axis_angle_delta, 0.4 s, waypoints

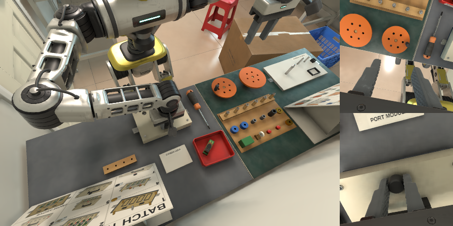R 377 -72 859, 0 0 -100, -8 -100 0, 23. L 339 264 1113, 0 0 -100, -8 -100 0, 50. Base. Camera 607 -212 1451, -40 26 -88, 48 88 5

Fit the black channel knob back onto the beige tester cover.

right position: 0.0 0.0 -1.3; rotation: -0.37 0.90 0.24 0.3; gripper: 0.0
left position: 0.1 0.0 0.0; rotation: 0.09 0.99 -0.08 0.1
base: 0.0 0.0 0.0
